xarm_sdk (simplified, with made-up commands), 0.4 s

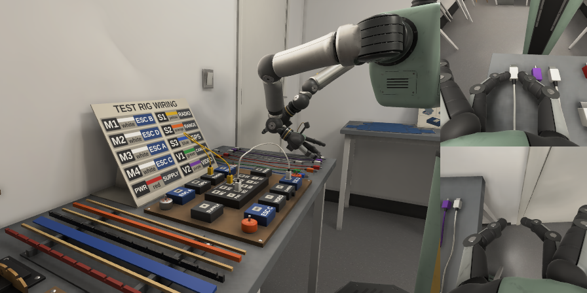R 708 -32 82, 70 25 -67, 38 -92 6, 24, tips 0 -21 145, 23 103 129, 0 20 146, -23 102 129. L 375 0 16, -77 -36 -53, -38 92 -7, 10, tips 0 16 146, 23 -102 129, 0 -12 144, -23 -103 129. Base. Camera -297 1063 317, 77 -60 -21, -62 -79 0
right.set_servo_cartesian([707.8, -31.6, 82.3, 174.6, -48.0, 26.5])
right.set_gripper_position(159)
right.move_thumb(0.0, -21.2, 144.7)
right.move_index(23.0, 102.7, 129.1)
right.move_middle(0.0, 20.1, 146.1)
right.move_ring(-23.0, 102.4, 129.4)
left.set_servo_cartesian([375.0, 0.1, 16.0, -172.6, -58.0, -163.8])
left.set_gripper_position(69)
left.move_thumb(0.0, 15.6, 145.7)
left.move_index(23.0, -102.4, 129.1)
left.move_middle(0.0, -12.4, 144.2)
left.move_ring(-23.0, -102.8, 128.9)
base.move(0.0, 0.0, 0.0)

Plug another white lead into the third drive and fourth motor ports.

right.set_servo_cartesian([708.9, -29.2, 82.0, 174.7, -48.0, 26.4])
right.set_gripper_position(156)
right.move_thumb(0.0, -20.6, 144.6)
right.move_index(23.0, 102.9, 129.3)
right.move_middle(0.0, 19.8, 145.5)
right.move_ring(-23.0, 102.4, 129.5)
left.set_servo_cartesian([373.7, 17.3, 46.1, -173.9, -49.3, -162.1])
left.set_gripper_position(0)
left.move_thumb(0.0, 2.6, 140.6)
left.move_index(23.0, -103.1, 129.0)
left.move_middle(0.0, 5.8, 135.3)
left.move_ring(-23.0, -103.6, 128.1)
